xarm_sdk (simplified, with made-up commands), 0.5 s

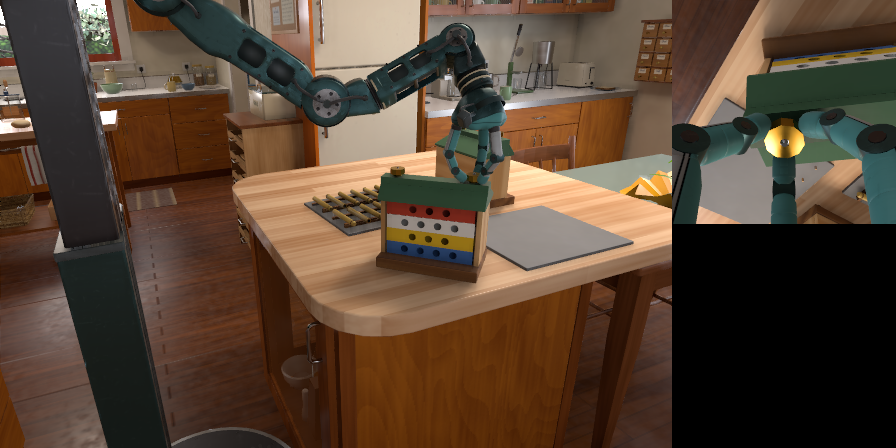R 574 -253 1118, 0 0 -100, -9 100 0, 26, tips 0 -20 152, 19 11 152, -19 11 153. Base. Camera -23 -971 1377, 36 86 -37, 92 -40 -3
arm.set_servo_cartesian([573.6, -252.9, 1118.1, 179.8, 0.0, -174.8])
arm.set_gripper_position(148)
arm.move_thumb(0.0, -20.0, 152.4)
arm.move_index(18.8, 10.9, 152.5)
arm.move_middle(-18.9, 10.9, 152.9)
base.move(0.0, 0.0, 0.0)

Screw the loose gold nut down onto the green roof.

arm.set_servo_cartesian([573.9, -253.0, 1117.3, 180.3, 0.0, -197.5])
arm.set_gripper_position(41)
arm.move_thumb(0.0, 1.3, 141.1)
arm.move_index(-11.5, -6.9, 132.9)
arm.move_middle(8.3, -4.4, 135.1)
